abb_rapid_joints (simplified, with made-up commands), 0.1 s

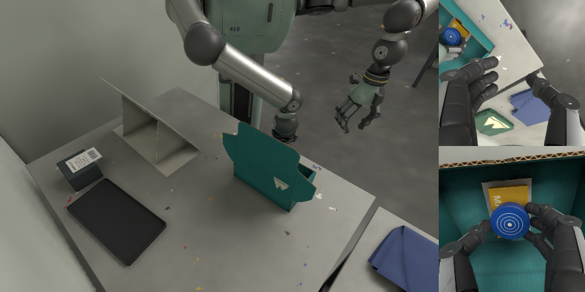R joints 91 -10 -124 82 -57 4 136, 452 83 854, 1 -1 -100, 69 73 0, 55, tips 0 -39 145, 23 27 148, 0 34 147, -23 22 147. L joints 119 67 -117 128 -77 6 61, 433 309 1056, 9 -8 -99, -3 100 -8, 40, tips 0 30 145, 23 -28 146, 0 -28 146, -23 -28 146. Torso joints 815. Base. Camera 1036 -111 1583, -71 -1 -71, 1 100 -3
T_ROB_R: MoveAbsJ [90.7,-9.7,-123.5,82.2,-57.4,4.5,136.5], v10, fine, tool0;
T_ROB_R: g_MoveTo 55.4;
T_ROB_R: Set_thumb [0.0,-39.1,144.7];
T_ROB_R: Set_index [23.0,27.2,147.5];
T_ROB_R: Set_middle [0.0,34.1,146.7];
T_ROB_R: Set_ring [-23.0,22.1,146.6];
T_ROB_L: MoveAbsJ [118.8,67.0,-117.2,127.6,-76.6,6.2,61.2], v10, fine, tool0;
T_ROB_L: g_MoveTo 40.2;
T_ROB_L: Set_thumb [0.0,30.2,144.8];
T_ROB_L: Set_index [23.0,-27.7,146.2];
T_ROB_L: Set_middle [0.0,-27.7,146.2];
T_ROB_L: Set_ring [-23.0,-28.3,146.2];
Set_torso [814.9];
Set_base [0.0,0.0,0.0];

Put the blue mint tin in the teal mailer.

T_ROB_R: MoveAbsJ [90.7,-9.7,-123.5,82.2,-57.4,4.4,136.5], v10, fine, tool0;
T_ROB_R: g_MoveTo 65.4;
T_ROB_R: Set_thumb [0.0,-46.1,144.7];
T_ROB_R: Set_index [23.0,37.2,146.5];
T_ROB_R: Set_middle [0.0,41.0,146.7];
T_ROB_R: Set_ring [-23.0,33.1,146.6];
T_ROB_L: g_MoveTo 40.5;
T_ROB_L: Set_thumb [0.0,30.0,144.4];
T_ROB_L: Set_index [23.0,-27.8,146.2];
T_ROB_L: Set_middle [0.0,-28.3,145.9];
T_ROB_L: Set_ring [-23.0,-28.4,146.1];
Set_base [0.1,-0.1,0.0];
